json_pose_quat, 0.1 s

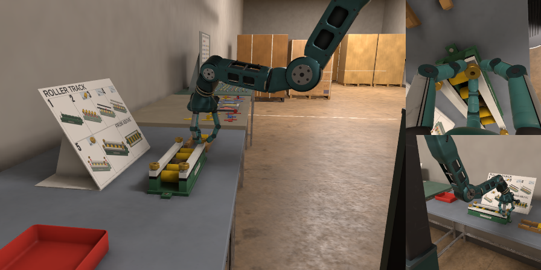R 521 -147 78, 0 1 -100, -63 78 1, 27, tips 0 -21 152, 19 11 152, -19 11 152. Base. Camera 327 916 349, 17 -96 -23, -98 -18 0
{"arm": {"position": [0.521, -0.147, 0.078], "rotation": [0.001, -0.333, 0.943, 0.004], "gripper": 0.027, "thumb": [0.000, -0.021, 0.152], "index": [0.019, 0.011, 0.152], "middle": [-0.019, 0.011, 0.152]}, "base": [0.000, 0.000, 0.000]}

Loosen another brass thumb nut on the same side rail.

{"arm": {"position": [0.523, -0.147, 0.078], "rotation": [0.000, -0.102, 0.995, 0.003], "gripper": 0.032, "thumb": [0.000, -0.025, 0.152], "index": [0.021, 0.013, 0.152], "middle": [-0.021, 0.012, 0.151]}}
